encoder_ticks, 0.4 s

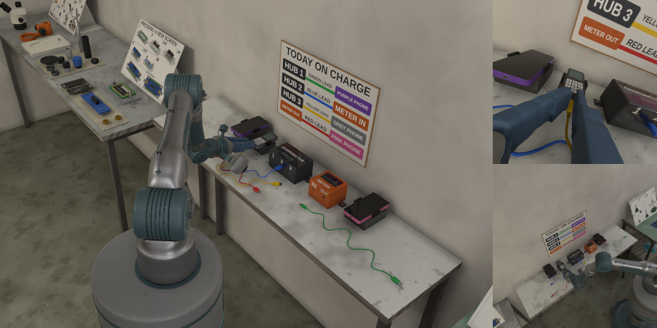R joints -65 67 90 -121 60 -24, 506 575 904, 93 23 -28, 26 -96 7, 8. Torso joints 255. Base. Camera -144 -932 2024, 31 74 -59, 93 -38 1
1312,2807,3077,667,2734,1775,8,255,0,0,2048

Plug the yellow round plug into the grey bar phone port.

1319,2815,3058,661,2728,1767,0,255,0,0,2048
